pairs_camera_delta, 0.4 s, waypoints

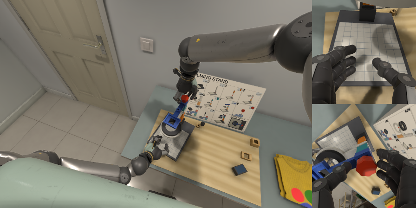R 141 -32 743, 6 54 84, 81 -51 28, 47, tips 0 -33 145, 23 32 146, 0 32 146, -23 31 146. L 36 223 843, 48 -19 86, 81 47 -35, 30, tips 0 25 144, 23 -23 147, 0 -23 147, -23 -23 147. Base. Camera 1633, 0 -59 -80

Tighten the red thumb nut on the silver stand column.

R: position x=+0 y=+0 z=+0 rotation rx=+0.0 ry=+0.2 rz=+0.4 grip=-3 thumb thumb_x=+0 thumb_y=+1 thumb_z=+0 index index_x=+0 index_y=-2 index_z=+0 middle middle_x=+0 middle_y=-2 middle_z=+0 ring ring_x=+0 ring_y=-1 ring_z=+0 | L: position x=+1 y=+5 z=+8 grip=-1 thumb thumb_x=+0 thumb_y=+1 thumb_z=+0 index index_x=+0 index_y=+0 index_z=+0 middle middle_x=+0 middle_y=+0 middle_z=+0 ring ring_x=+0 ring_y=+0 ring_z=+0 | base forward=+0 left=+0 turn_left=+0.0
